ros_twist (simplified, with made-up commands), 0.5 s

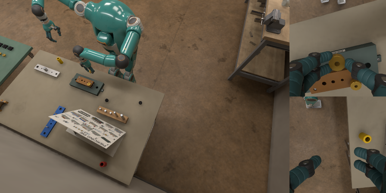R 290 -372 1069, 2 0 -100, 100 0 2, 53, tips 0 -36 145, 12 34 146, -12 34 146. L 412 3 976, 1 -1 -100, 25 97 -1, 18, tips 0 19 145, 12 -16 146, -12 -17 146. Base. Camera 821 706 1983, -35 -19 -92, -43 90 -2

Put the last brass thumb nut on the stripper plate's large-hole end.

right_twist: {linear: {x: 0.000, y: 0.000, z: 0.000}, angular: {x: 0.00, y: 0.00, z: 0.00}}
right_gripper: {position: 0.053}
right_thumb: {thumb_x: 0.000, thumb_y: 0.000, thumb_z: 0.000}
right_index: {index_x: 0.000, index_y: 0.000, index_z: 0.000}
right_middle: {middle_x: 0.000, middle_y: 0.000, middle_z: 0.000}
left_twist: {linear: {x: 0.000, y: -0.001, z: 0.001}, angular: {x: 0.00, y: 0.00, z: 0.00}}
left_gripper: {position: 0.004}
left_thumb: {thumb_x: 0.000, thumb_y: 0.000, thumb_z: 0.000}
left_index: {index_x: 0.000, index_y: 0.000, index_z: 0.000}
left_middle: {middle_x: 0.000, middle_y: 0.000, middle_z: 0.000}
cmd_vel: {linear: {x: 0.152, y: 0.001}, angular: {z: -0.401}}
